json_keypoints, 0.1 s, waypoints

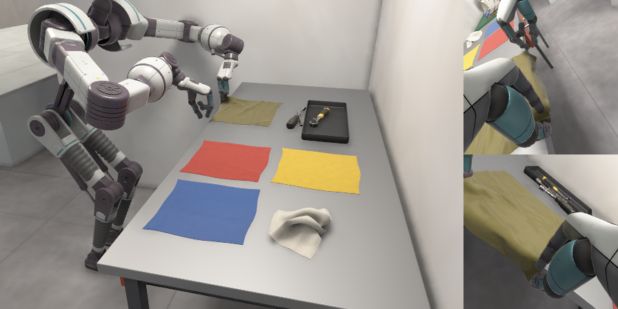R 561 -22 886, 12 2 -99, 98 18 12, 0, tips 22 43 153, 24 73 155, 9 54 93. L 582 238 885, 1 -1 -100, -7 100 -1, 7, tips 21 -38 153, 23 -78 155, 9 -54 92. Base. Camera 1040 -1446 1435, -22 87 -44, 97 24 0
{"right": {"points": [547.2, -24.3, 1005.0, 551.6, -23.4, 884.7, 571.2, -19.8, 887.1], "thumb": [21.7, 43.2, 153.0], "index": [24.2, 73.0, 154.7], "middle": [8.9, 54.3, 93.0]}, "left": {"points": [581.0, 239.2, 1004.8, 580.8, 251.8, 884.7, 582.7, 224.5, 884.9], "thumb": [21.1, -38.1, 153.0], "index": [23.3, -78.0, 155.0], "middle": [8.8, -53.6, 91.7]}, "base": [0.0, 0.0, 0.000]}

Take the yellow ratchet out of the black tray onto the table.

{"right": {"points": [546.9, -25.3, 1006.1, 548.0, -25.0, 885.4, 573.2, -20.3, 888.4], "thumb": [21.7, 38.2, 153.0], "index": [23.2, 78.0, 154.7], "middle": [8.9, 54.3, 93.2]}, "left": {"points": [582.0, 241.3, 1004.8, 581.5, 255.4, 884.7, 583.7, 225.0, 884.9], "thumb": [21.1, -35.7, 153.7], "index": [22.4, -81.0, 155.0], "middle": [8.5, -54.8, 93.4]}, "base": [-0.4, 0.7, 0.000]}
